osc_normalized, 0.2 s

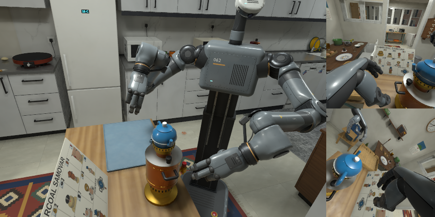R 537 -305 414, 8 -24 -97, 95 32 0, 29, tips 16 24 124, 26 69 125, 6 70 125, -13 40 66. L 663 -8 325, -36 -53 -77, -83 56 0, 60, tips 16 -9 124, 27 -85 125, 6 -86 124, -13 -41 66. Base. Camera 1160 8 781, -84 -27 -47, -33 94 5

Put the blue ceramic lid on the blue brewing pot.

[-0.001, -0.081, -0.031, 0.000, 0.000, 0.000, 0.40, 0.000, 0.000, 0.000, 0.000, 0.000, 0.000, 0.000, 0.000, 0.000, 0.000, 0.000, 0.000, 0.000, 0.000, 0.000, 0.000, 0.000, 0.000, -0.26, 0.000, 0.000, 0.000, 0.000, 0.000, 0.000, 0.000, 0.000, 0.000, 0.000, 0.000, 0.000, 0.000, 0.000, 0.000]
